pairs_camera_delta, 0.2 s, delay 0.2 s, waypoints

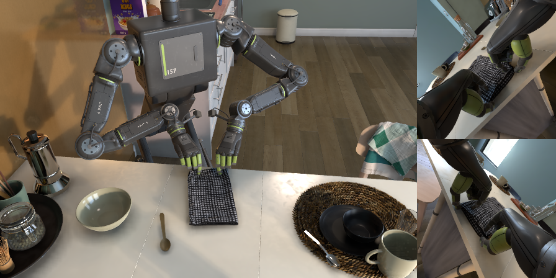R -46 111 1229, 17 91 37, 47 26 -84, 6, tips 15 33 123, 15 65 125, 7 43 70, -10 41 62, -21 40 56. L 50 107 1223, -5 91 40, 39 -35 85, 17, tips 15 -25 124, 15 -69 125, 6 -43 74, -10 -41 66, -22 -39 59. Camera 814, -4 -82 -58

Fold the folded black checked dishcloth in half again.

R: position x=+0 y=+4 z=+1 rotation rx=+0.1 ry=-0.1 rz=+0.2 grip=-6 thumb thumb_x=+1 thumb_y=+14 thumb_z=-5 index index_x=+3 index_y=-18 index_z=-6 middle middle_x=+0 middle_y=+0 middle_z=+0 ring ring_x=+0 ring_y=+0 ring_z=+1 little little_x=+0 little_y=+0 little_z=+1 | L: position x=+0 y=+3 z=+0 rotation rx=+0.1 ry=-0.1 rz=+0.0 grip=-6 thumb thumb_x=+0 thumb_y=-5 thumb_z=+0 index index_x=+0 index_y=+4 index_z=+0 middle middle_x=+1 middle_y=+0 middle_z=-1 ring ring_x=+0 ring_y=+0 ring_z=+0 little little_x=+0 little_y=-1 little_z=+0
